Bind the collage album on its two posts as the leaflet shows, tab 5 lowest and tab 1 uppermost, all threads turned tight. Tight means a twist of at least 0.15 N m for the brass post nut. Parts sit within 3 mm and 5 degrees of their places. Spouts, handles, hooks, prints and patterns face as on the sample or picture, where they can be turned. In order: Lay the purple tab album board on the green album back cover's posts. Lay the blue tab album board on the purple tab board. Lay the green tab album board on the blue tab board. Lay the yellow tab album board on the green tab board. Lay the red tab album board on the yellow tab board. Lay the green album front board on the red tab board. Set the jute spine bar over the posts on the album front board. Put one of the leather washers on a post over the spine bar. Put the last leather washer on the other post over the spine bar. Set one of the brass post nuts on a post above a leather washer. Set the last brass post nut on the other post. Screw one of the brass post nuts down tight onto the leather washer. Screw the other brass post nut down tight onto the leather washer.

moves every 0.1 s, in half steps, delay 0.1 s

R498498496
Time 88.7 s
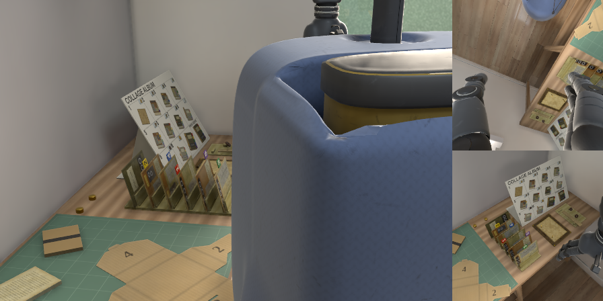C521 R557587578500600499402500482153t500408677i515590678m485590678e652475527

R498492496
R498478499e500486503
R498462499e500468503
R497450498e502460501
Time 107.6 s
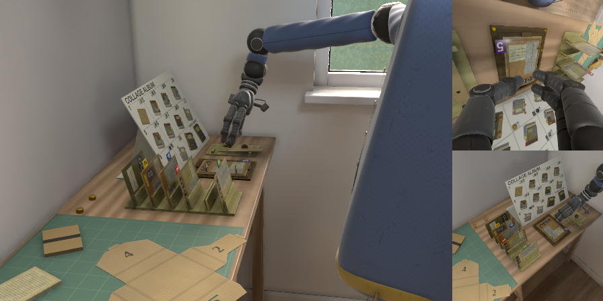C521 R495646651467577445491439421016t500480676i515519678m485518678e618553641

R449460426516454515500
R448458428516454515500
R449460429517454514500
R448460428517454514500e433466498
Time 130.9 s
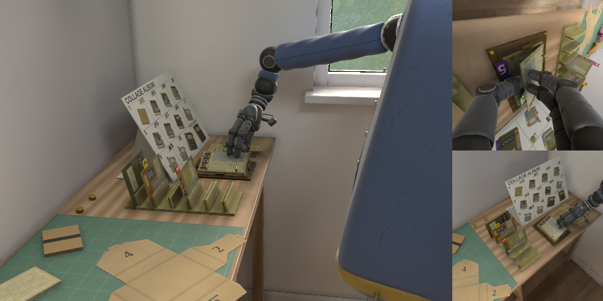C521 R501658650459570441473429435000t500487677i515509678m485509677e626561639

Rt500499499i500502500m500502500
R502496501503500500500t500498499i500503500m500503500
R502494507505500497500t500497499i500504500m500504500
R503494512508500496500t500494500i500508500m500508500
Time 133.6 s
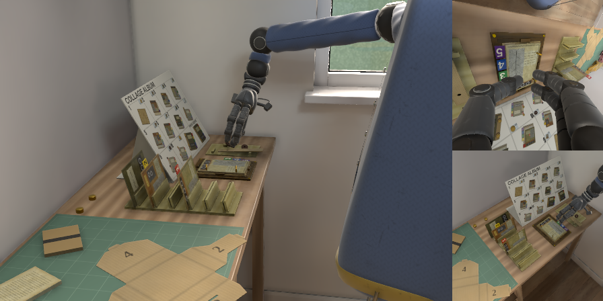C521 R499646650468577445493440420016t500480677i515519678m485518678e621553640

R457468425516454515500
R454470426516452515500
R449470426516452515500
R446472427516454515500e431472497
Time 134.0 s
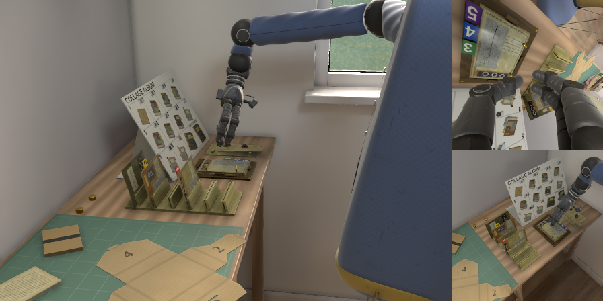C521 R489640634478581445529452417016t500480677i515519678m485518678e612549641

R440472427516454515500e423450495
R436472429516454515500e415450491
R428472430518454516500e412460489
R428480430516454515500e407472485
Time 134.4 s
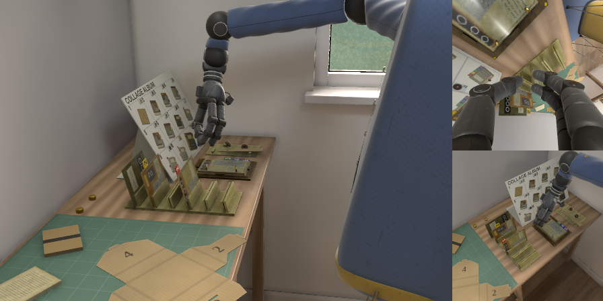C521 R476635618487585449562467429016t500480677i515519678m485518678e596539640

R423478433516454515500
R419478435516456515500
R414482437516458515500
R415484440516460515500
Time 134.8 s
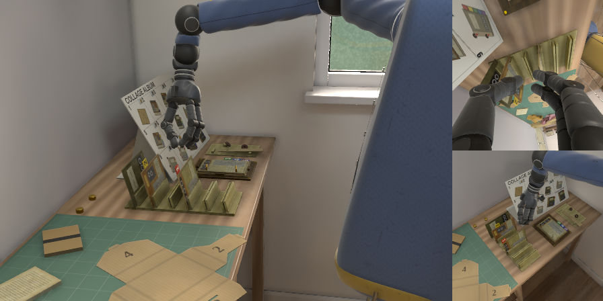C521 R459631604493590456586483452016t500480677i515519678m485518678e576532636

R418484445514462514500e406472464
R428486453513466513500e415472463
R446490465510476510500
R466492478506486505500
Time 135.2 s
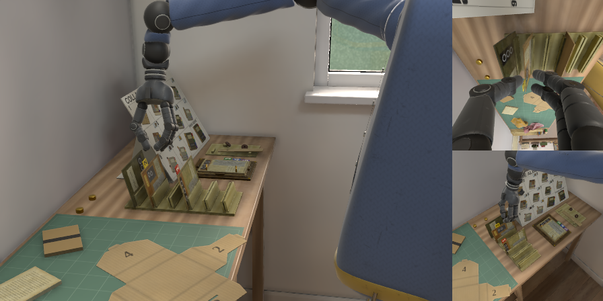C521 R442629593496593464597495477016t500480677i515519678m485518678e556525628

R486494489503494502500
hold
hold
R502510497
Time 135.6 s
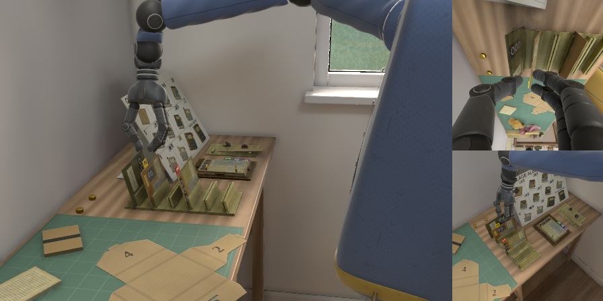C521 R438628592496594466598498481016t500480677i515519678m485518678e551524625

R504524498
R507534498
R508538496
R509536495
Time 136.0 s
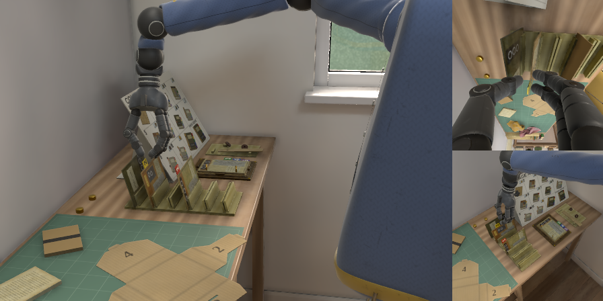C521 R439634592496594466598497481016t500480677i515519678m485518678e551527626

R508530496
R507520498
R505514497t500504500i500496500m500497501
R502506497t500505500i500495500m500496500
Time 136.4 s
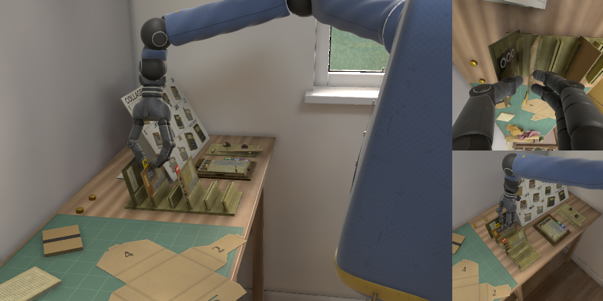C521 R441641591496594465598498481016t500480677i515519678m485518678e552531627

R502500497t500505500i500495500m500496500
R501498498t500505500i500495500m500495500
R501500498t500505500i500495500m500495500
Rt500505500i500495500m500495500
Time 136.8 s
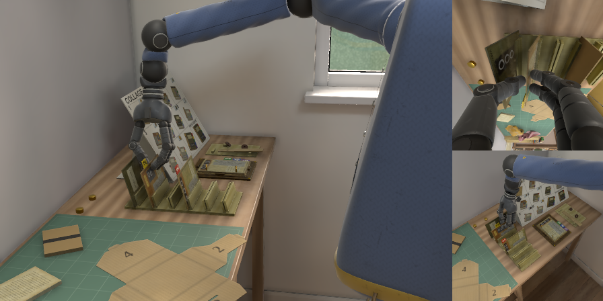C521 R441642591496594466598498481005t500486677i515513678m485513678e552532627

Rt500505500i500500499m500495500
Rt500502499i500498499m500499499
Rt500506497i500494497m500496498
R500494497t500510495i500490496m500493496
R495480496499498494500t500511495i500489496m500492497
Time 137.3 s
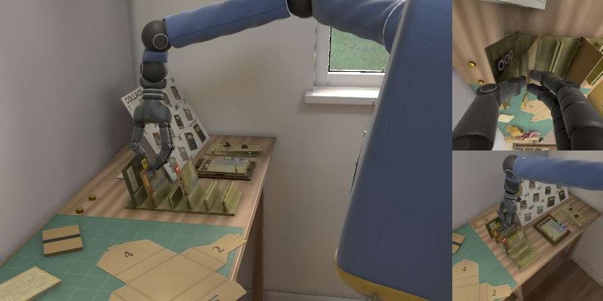C521 R441642592496594465598498481000t500489676i515512678m485510678e552532627

R491460498499498489500m500492497
R481434498496500482500e435442456
R477412500496500479500e420412437
R472396500498500483500e420398427
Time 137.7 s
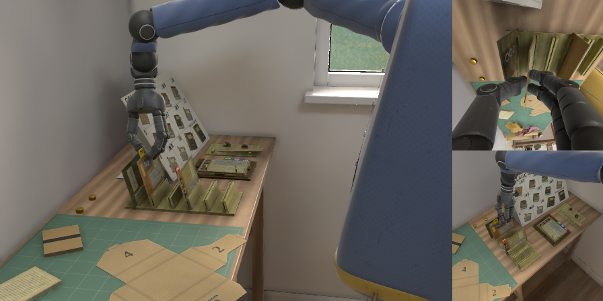C521 R438632592505593463598488482000t500490676i515510678m485510678e544525622

R478398505497502485500e433404427
R503420522490512484500e457436448
R528452542481524482500e480476477
R551488558474534482500e508510509
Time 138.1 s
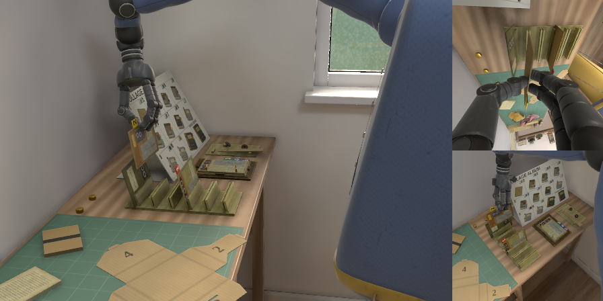C521 R437613596514589457594474477000t500490676i515510678m485510678e533505609

R563514563471540482500e530536534
R571528562471542482500e539550544
R572530560471542482500e544556545
R571532559471542482500e548556543
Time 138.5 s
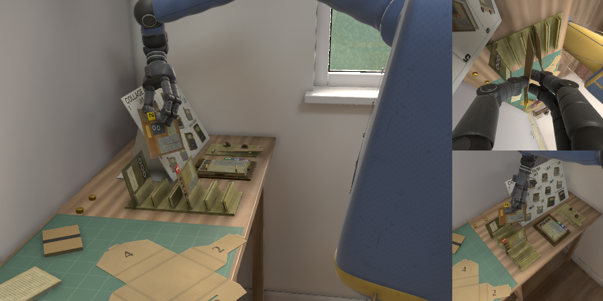C521 R450616610509576436579455458000t500490676i515510678m485510678e541510616

R569532557471540482500e555556543
R572536557470540484500
R574538558470542484500e567576541
R571540559471542482500e570580540
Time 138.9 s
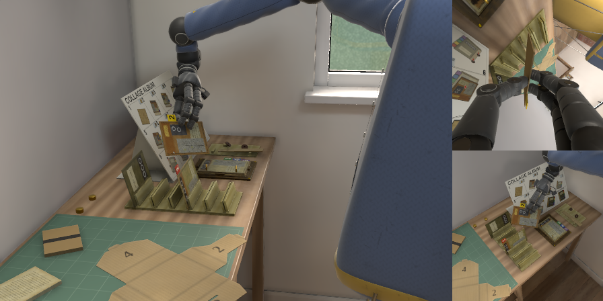C521 R465624623495559419556435449000t500490676i515510678m485510678e556522628

R571542559471542482500e577582535
R572546554470542484500e586588530
R572544554470542484500e587592528
R572546554472540483500e592590519
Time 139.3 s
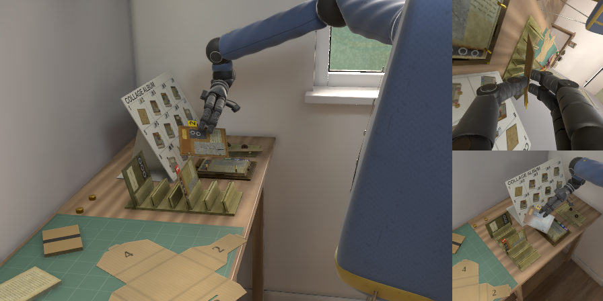C521 R480633637475542413529417452000t500490676i515510678m485510678e577540637

R569546552472538483500e597588513
R559538544476534486500e583578505
R548532536480530489500e564574500
R531522522488520493500
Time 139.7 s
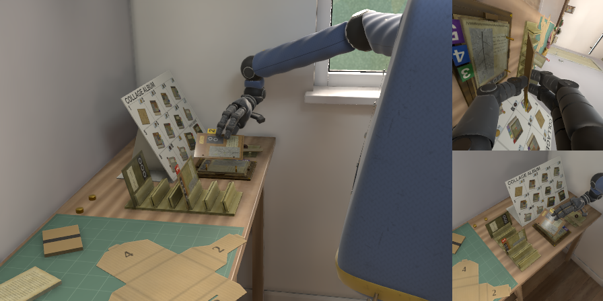C521 R493643648456529415507407464000t500490676i515510678m485510678e599558640

R518518509492510497500
R504514498497504500500
R501512496500502500500
R501506496500502500500
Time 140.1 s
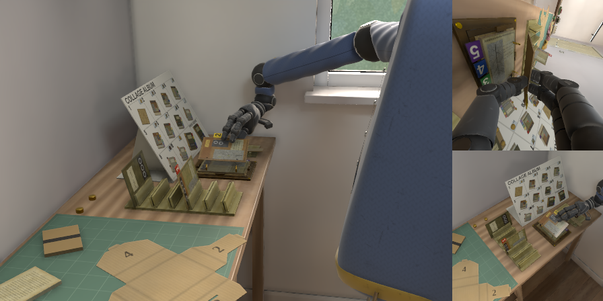C521 R496647652451526417502405469000t500490676i515510678m485510678e606566640

R501500496t500509496i500492497m500491496
hold
hold
R499502494500502497500
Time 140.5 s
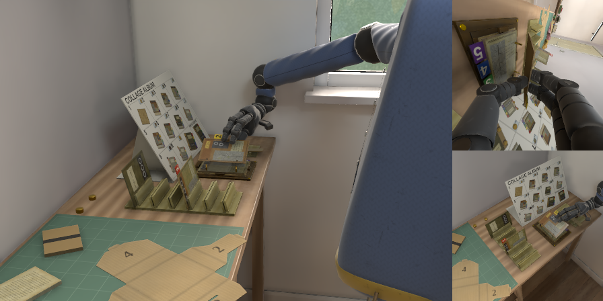C521 R497648652450526417502405469000t500490676i515510678m485510678e606567640

R498510493
R499512494500502497500
R499508494500502500500
R501506493
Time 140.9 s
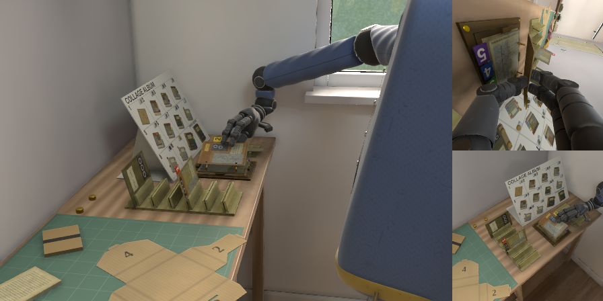C521 R496651652449527418499405469000t500490676i515510678m485510678e606569639

R501504493
R499504494502502497500
R499506494507502495500
R502506494508502493500
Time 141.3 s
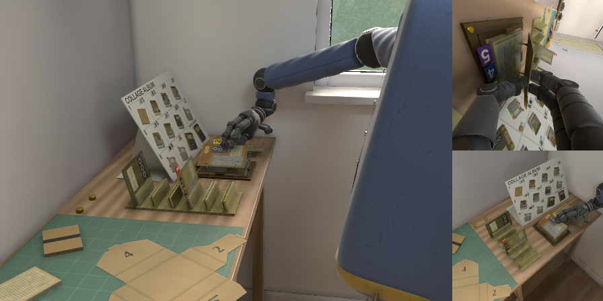C521 R496653651449529419498405468000t500490676i515510678m485510678e607571639

R501502496508502493500
hold
hold
R501498496505502497500
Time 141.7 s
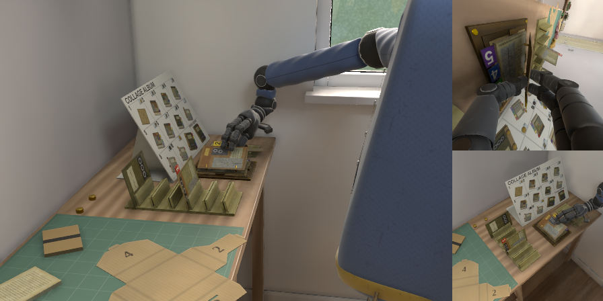C521 R496654651449534421495407464000t500490676i515510678m485510678e610571639

R501500496511502493500
R502500494519504489500
R501502493524504486500
R502502494528506481500
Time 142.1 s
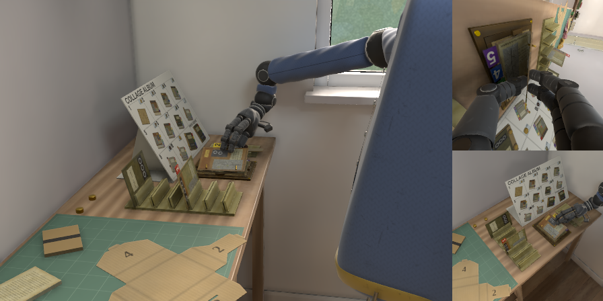C521 R496655651450545426488412455000t500490676i515510678m485510678e615571639

R498502496529506480500
R500504497528506481500
R498504496526506483500
R501502496518504486500
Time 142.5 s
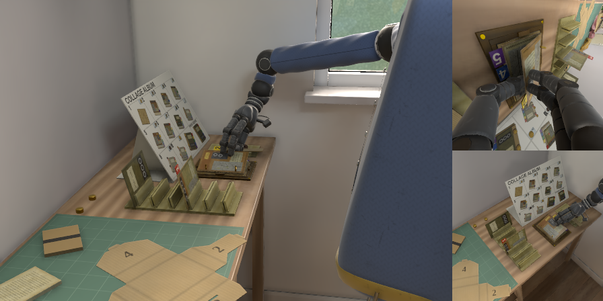C521 R496657651455565439475425439000t500488677i515510678m485509677e622568639

R501500496512502492500t500509496i500495498m500494498
R500502497t500504498i500498499m500498499
R500500500t500501499i500501500m500501500
Rt500499499i500502500m500502500
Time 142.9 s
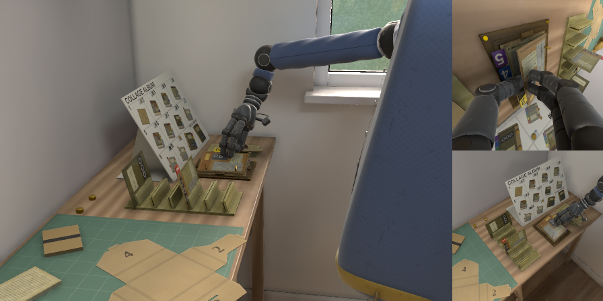C521 R496658651458571444471431434002t500486678i515511677m485510677e623566639

R500498500t500498499i500503500m500504500
R503496505505500497500t500497499i500505500m500505500
R504494511509500495500t500495499i500508500m500508500
R503490515508502496500t500495500i500507501m500506501
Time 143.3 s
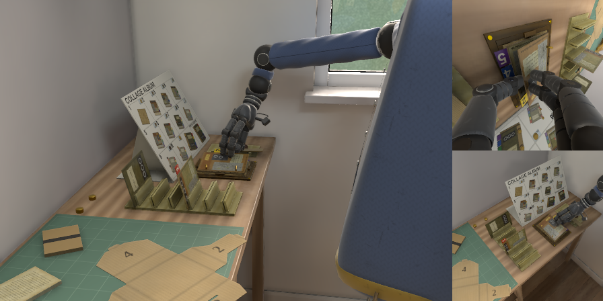C521 R496658653459573446469433432009t500483677i515514677m485514677e623566639

R504488518507502495500t500497500i500503501
R505476522
R506464525503500500500t500501500
R507466521
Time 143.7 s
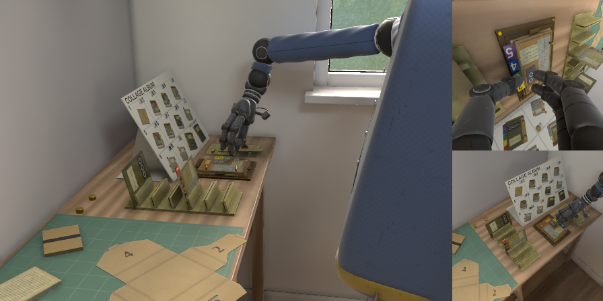C521 R497655658460576449467436430017t500479677i515519678m485519678e621563640

R506472515
R502482507
hold
hold
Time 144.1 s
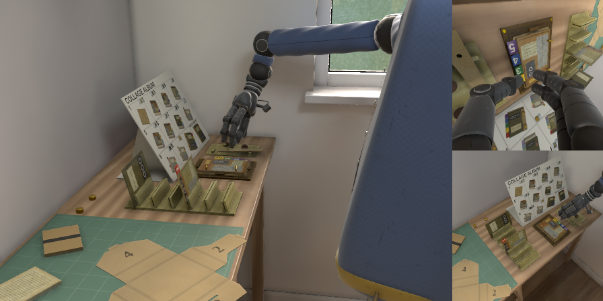C521 R498650661460577450467437430016t500480677i515519678m485519678e621561640

hold
R496494486503492502500
R488490473506484505500
R479484455509474507500
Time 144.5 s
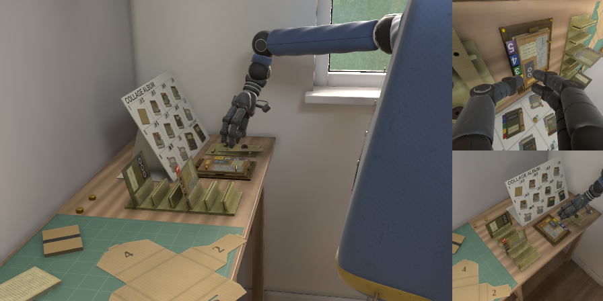C521 R497650660461577449471437428016t500480677i515519678m485519678e620561640

R472478442511464512500
R467476433514456514500e455478505
R465476429516454512500e451462504
R465474429516454515500e455464502
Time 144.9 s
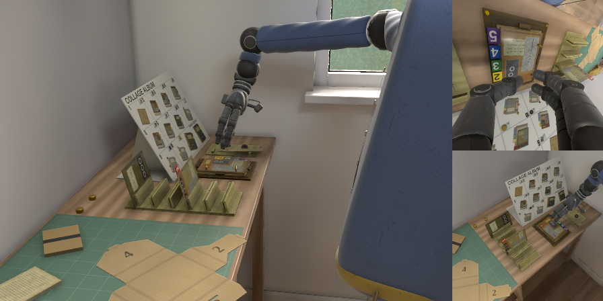C521 R491646647469579447499444417016t500480677i515519678m485519678e615558640

R464474426516454515500e455474502
R466474427514454514500e448462497
R466478427514454514500e447462499
R463472427516454515500e450468499
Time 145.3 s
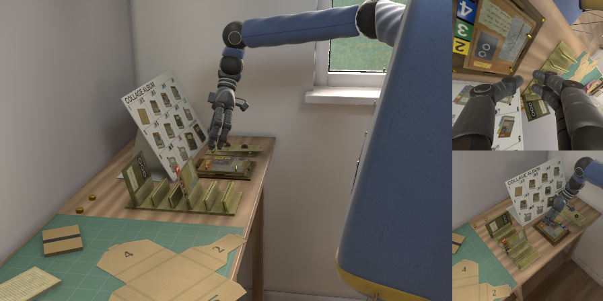C521 R483642631479582447534455417016t500480677i515519678m485519678e606550641

R464476426516454515500e447476493
R466476427514454514500
R466472427514454514500
R464474426516454515500
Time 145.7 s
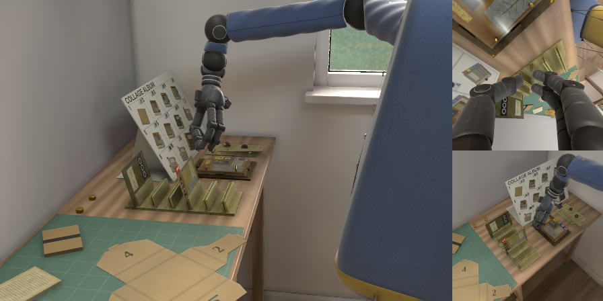C521 R476637616487586451566470431016t500480677i515519678m485519678e596543640

R466476424516454515500
R464474426516454512500
R466474427514454514500e438454484
R468476431514458514500e445442482
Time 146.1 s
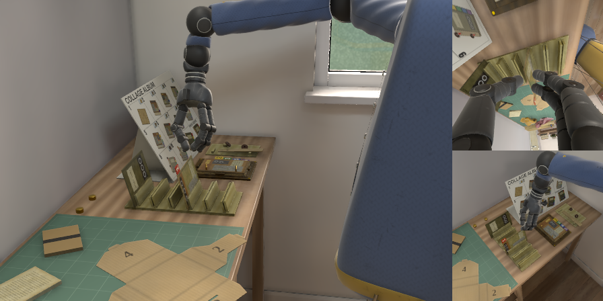C521 R468632600494591458589486457016t500480677i515519678m485519678e584537638

R473478438513462513500e454454484
R482484452510472510500
R488488470505482507500
R496494486503492502500
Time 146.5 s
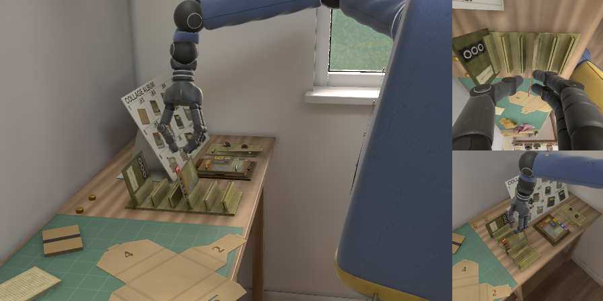C521 R463629588495593465598497480016t500480677i515519678m485519678e575527634

hold
hold
R501496496
hold
hold
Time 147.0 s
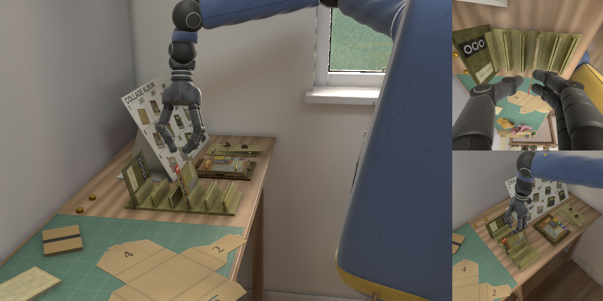C521 R463628588496594465598498482016t500480677i515519678m485519678e573526634

R502510497
R505524497
R509534495
R509536495
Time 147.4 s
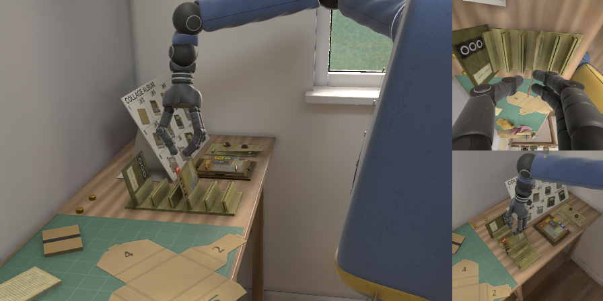C521 R463631587496594465598498482016t500480677i515519678m485519678e573528634

R509534495
R509528495
R507520495
R505512497t500504500i500495500m500496500
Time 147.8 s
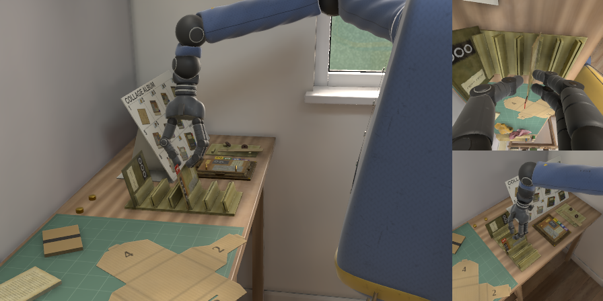C521 R465639587496594465598498482016t500480677i515519678m485519678e574532635

R502506497t500505500m500495500
Rt500505500i500494500m500495500
R502500497t500505500i500494500m500495500
Rt500505500i500494500m500495500
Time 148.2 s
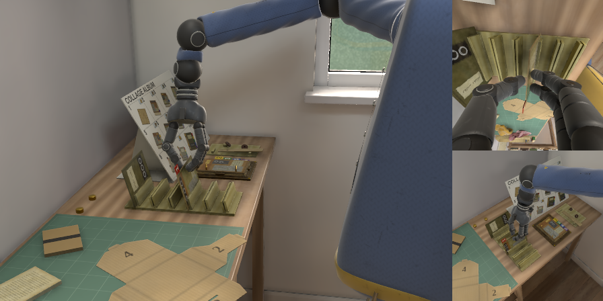C521 R466642587496594465598498482008t500485677i515514678m485515678e574533635

Rt500505500i500499500m500495500
Rt500501500m500494500
Rt500504498i500495498m500498499
R500498497t500508496i500490496m500495497
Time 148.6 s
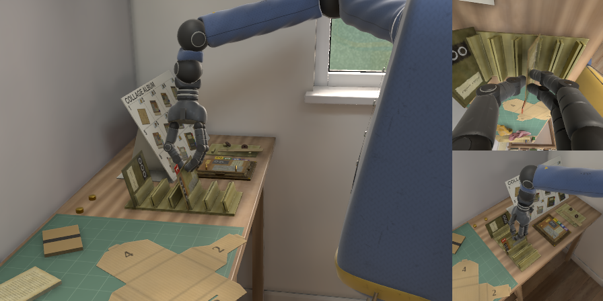C521 R466642587496594465598498482001t500488677i515513679m485510679e574533635

R500496497t500512494i500488495m500493496
R494480498499502494500t500511495e482486494
R490460500499502489500m500493497e463474486
R483436499497500485500i500489496e448462479
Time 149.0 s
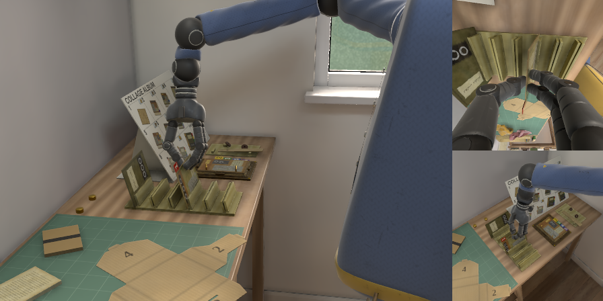C521 R465639587498594465598495481000t500489676i515511678m485509678e573532635

R477418500495498481500e434436468
R476406501496500482500e431404455
R475400503498500486500e443382447
R489418520491510485500e462408457
